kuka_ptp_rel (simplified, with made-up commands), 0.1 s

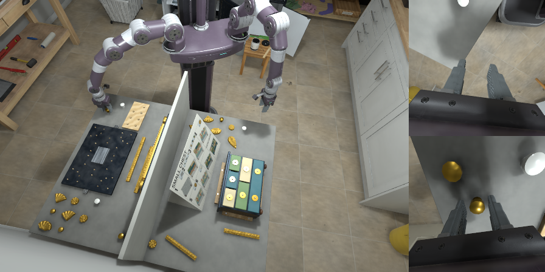R joints 86 86 14 47 0 33 -63, 95 -674 23, 0 0 -100, 38 92 0, 41. L joints 10 38 42 84 0 16 74, 423 254 152, 0 0 -100, -99 10 0, 41. Torso joints 934. Base. Camera 1107 -345 1255, -46 16 -87, 28 96 3

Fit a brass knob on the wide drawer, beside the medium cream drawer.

R: PTP_REL {A1 0.00, A2 0.05, A3 -0.04, A4 -0.05, A5 0.00, A6 0.04, A7 -0.01}
L: PTP_REL {A1 -0.02, A2 -0.01, A3 0.00, A4 0.01, A5 -0.02, A6 -0.01, A7 0.05}
